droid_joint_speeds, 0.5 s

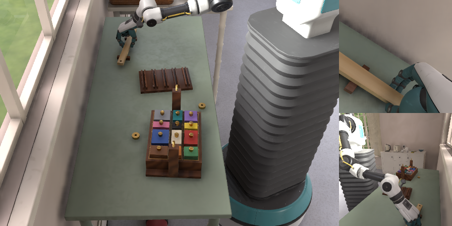R joints 15 35 61 19 -45 23, 471 -575 27, 1 -1 -100, 84 -54 1, 24, tips 15 26 124, 24 65 126, 6 65 125, -10 40 64, -21 39 57. Torso joints 427. Base. Camera 912 862 1030, -30 -65 -70, -91 42 0

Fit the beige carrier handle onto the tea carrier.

[-0.13, 0.15, 0.47, -0.02, -0.37, 0.31, 0.91, 0.000, 0.000, 0.000, -0.001, -0.004, 0.000, 0.001, -0.002, 0.002, 0.000, 0.000, -0.010, 0.000, 0.002, -0.007, 0.000, 0.000, 0.000, 0.000]
